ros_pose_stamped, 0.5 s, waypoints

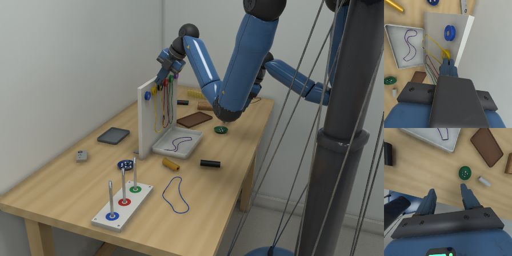R 387 -104 193, 35 12 -93, 82 -52 24, 60. L 543 215 318, 46 25 -85, 75 41 52, 2. Base. Camera -542 1046 756, 66 -62 -42, -67 -74 4
right_pose: {position: {x: 0.3866, y: -0.1036, z: 0.1928}, orientation: {x: 0.851, y: 0.491, z: 0.185, w: 0.033}}
right_gripper: {position: 0.0599}
left_pose: {position: {x: 0.5433, y: 0.2152, z: 0.3179}, orientation: {x: 0.490, y: 0.828, z: 0.235, w: 0.139}}
left_gripper: {position: 0.0020}
base: {forward: 0.0000, left: 0.0000, turn_left: 0.000}

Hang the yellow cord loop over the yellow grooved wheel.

right_pose: {position: {x: 0.3862, y: -0.1037, z: 0.1929}, orientation: {x: 0.851, y: 0.491, z: 0.185, w: 0.033}}
left_pose: {position: {x: 0.5579, y: 0.2229, z: 0.3180}, orientation: {x: 0.490, y: 0.828, z: 0.235, w: 0.140}}
left_gripper: {position: 0.0000}
base: {forward: 0.0000, left: 0.0001, turn_left: 0.000}
